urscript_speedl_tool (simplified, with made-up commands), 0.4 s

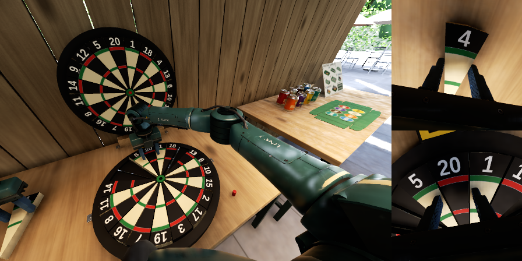R -201 425 410, -2 100 3, 86 0 50, 52. L -550 444 180, 0 100 -1, 86 0 51, 42. Base. Camera 1274, 0 58 81, 100 0 0

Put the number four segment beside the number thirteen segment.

right: speedl(in_tool([-0.005, 0.014, -0.063, 0.00, 0.00, 0.00]), a=5)
right: rq_move(124)
left: speedl(in_tool([-0.001, 0.012, -0.097, -0.01, 0.01, 0.03]), a=5)
left: rq_move(172)
set_base([0.000, 0.000, 0.000])
